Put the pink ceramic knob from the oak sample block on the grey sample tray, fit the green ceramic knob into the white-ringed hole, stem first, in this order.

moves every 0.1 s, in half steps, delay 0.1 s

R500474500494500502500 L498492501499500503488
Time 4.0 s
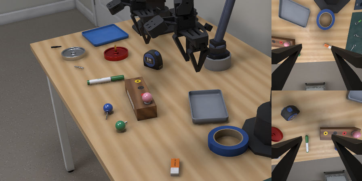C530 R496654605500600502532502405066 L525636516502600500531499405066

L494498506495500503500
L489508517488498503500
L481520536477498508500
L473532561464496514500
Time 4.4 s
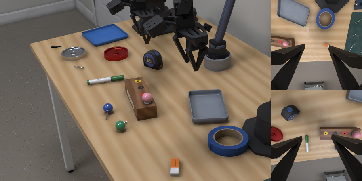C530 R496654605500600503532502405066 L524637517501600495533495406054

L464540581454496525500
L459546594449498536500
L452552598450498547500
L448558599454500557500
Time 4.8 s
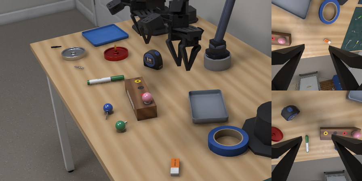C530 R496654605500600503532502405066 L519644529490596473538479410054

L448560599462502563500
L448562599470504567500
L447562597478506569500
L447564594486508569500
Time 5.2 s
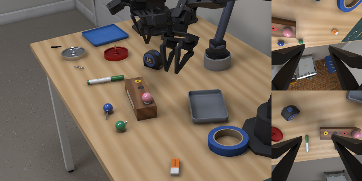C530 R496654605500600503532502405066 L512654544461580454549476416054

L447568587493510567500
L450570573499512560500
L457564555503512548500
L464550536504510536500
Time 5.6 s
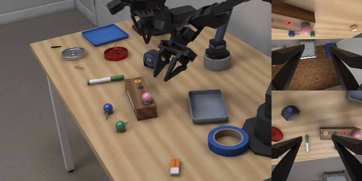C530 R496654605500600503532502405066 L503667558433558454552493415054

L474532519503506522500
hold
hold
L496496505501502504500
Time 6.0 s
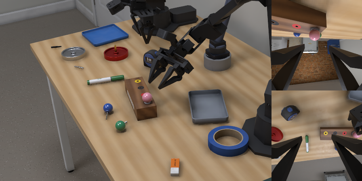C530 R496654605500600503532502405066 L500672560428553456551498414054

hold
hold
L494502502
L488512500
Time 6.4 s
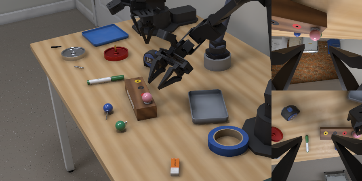C530 R496654605500600503532502405066 L500672560427552456551498414054

L480526494504500502500
L468540488504500502500
L462542482
L464538481504500502500
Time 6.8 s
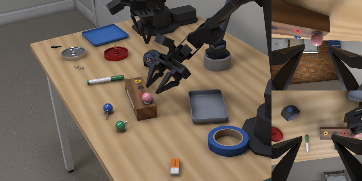C530 R496654605500600503532502405066 L497677560427553457550499414054

L474524486
L483510492
hold
hold
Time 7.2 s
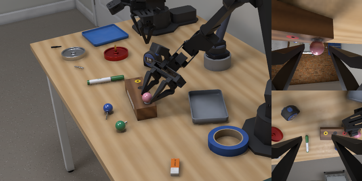C530 R496654605500600503532502405066 L494682558427553457550500414054

L496496498501500502466
hold
hold
hold
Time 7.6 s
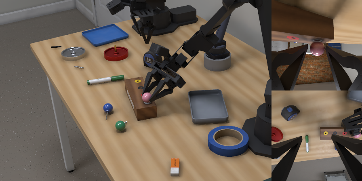C530 R496654605500600503532502405066 L494682558427553458550500413032

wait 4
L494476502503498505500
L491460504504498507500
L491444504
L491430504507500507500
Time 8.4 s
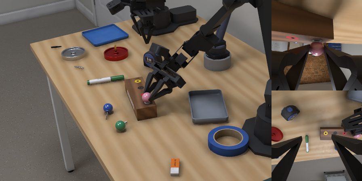C530 R496654605500600503532502405066 L494682558427553457550500414030

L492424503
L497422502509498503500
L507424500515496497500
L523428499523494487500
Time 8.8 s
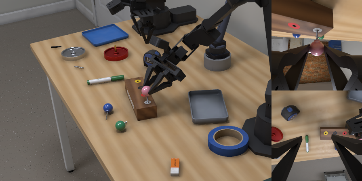C530 R496654605500600503532502405066 L494675558427553458550500413032

L549444494531492475500
L573462491539492460500
L590478491543492453500
L599492490545494449500
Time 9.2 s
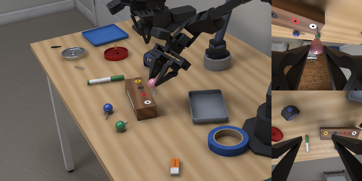C530 R496654605500600503532502405066 L501668557436567463553503415030

L602506491547494448500
L600518492547494448500
L597530494547492448500
L590540496546488446500
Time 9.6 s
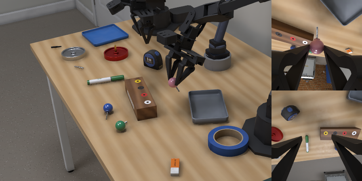C530 R496654605500600503532502405066 L518671555464591481556505417030

L583552496544484443500
L574560497539478443500
L561560498537474447500
L547560503533472452500
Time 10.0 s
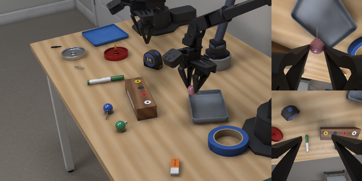C530 R496654605500600503532502405066 L530678554491600498562504422030

L531548504527474461500
L519534504520478472500
L509518503513486484500
hold
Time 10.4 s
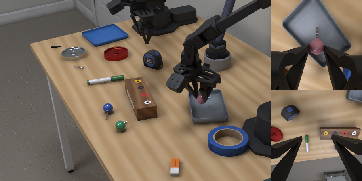C530 R496654605500600503532502405066 L537687554514598513573499431030

hold
hold
L498506501
L497514502
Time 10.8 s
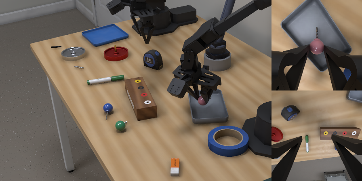C530 R496654605500600503532502405066 L538688554517597516575498433030

L497522502
L497528499
L497528499
L497524499
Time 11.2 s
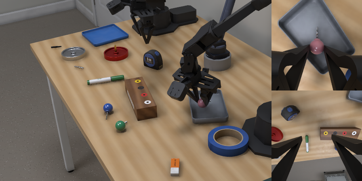C530 R496654605500600503532502405066 L538692554517597516574498433030

L497516499
hold
hold
L495500503501500502520
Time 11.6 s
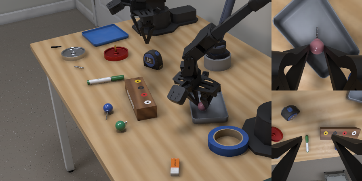C530 R496654605500600503532502405066 L538694554517597517575498433030

L492492505502500503500
L492486505
L492484505
L487470506503500505500
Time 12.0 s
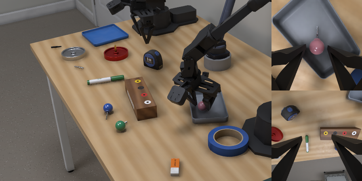C530 R496654605500600503532502405066 L538694554518597517575498433050

L480450506504498509500
L466424503506494513500
L451404499508490516500
L426394489509484518500
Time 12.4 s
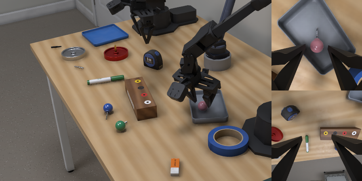C530 R496654605500600503532502405066 L536688554516597518575500434050

L404396477509480521500
L381416468507476517500
L365436462503474512500
L354458457501476509500
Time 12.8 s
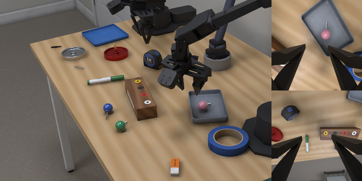C530 R496654605500600503532502405066 L523675551507597522581508442050

L349472453499478506500
L347480450499482506500
L344486449499484503500
L345498453498486501500
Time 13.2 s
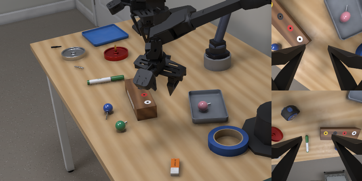C530 R496654605500600503532502405066 L501672544503598522587508452050

L347510460498488501500
L357528465499492498500
L373540471498496497500
L404542477497498495500
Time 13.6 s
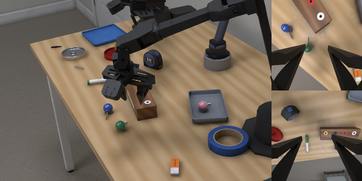C530 R496654605500600503532502405066 L482675539504598521590506457050

L432534485498500497500
L458516491
hold
hold
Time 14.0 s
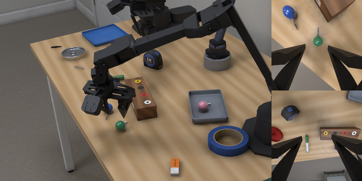C530 R496654605500600503532502405066 L470684536509598520590500457050

hold
L495498503502498503500
L504514509501496502500
L509534513501494502500
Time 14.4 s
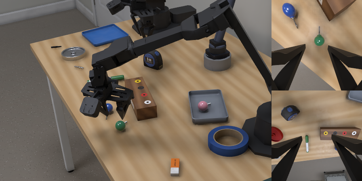C530 R496654605500600503532502405066 L470685536509598520590501457050

L513550516501492502500
L510550519501494502500
L507540517501494502500
L503524515
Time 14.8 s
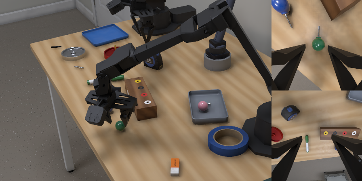C530 R496654605500600503532502405066 L472693537508598520592500461050

L499508510
hold
hold
L499492506499500503470
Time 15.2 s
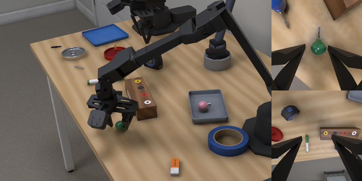C530 R496654605500600503532502405066 L472696538508598520592500462050

hold
hold
hold
hold
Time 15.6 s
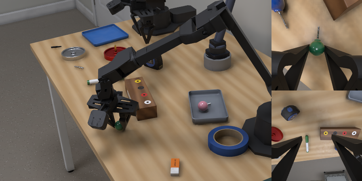C530 R496654605500600503532502405066 L472696538508598520592500462030

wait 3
L489464505500500507500
L486440504498500511500
L484414505490502514500
L484390508478504521500
L492384510464508529500
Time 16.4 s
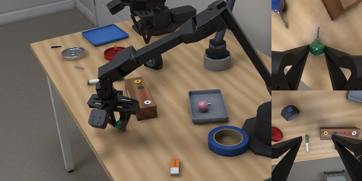C530 R496654605500600503532502405066 L472693537508598517593499462030

L500390512451510535500
L510394515443514540500
L519400518439516545500
L526404526441520548500
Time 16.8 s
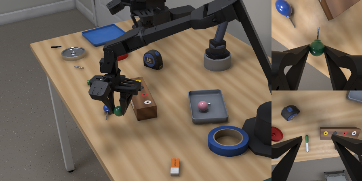C530 R496654605500600503532502405066 L473680538494599491591501458030

L533408531442524550500
L537416535446530552500
L541424540449534553500
L543436544453540552500
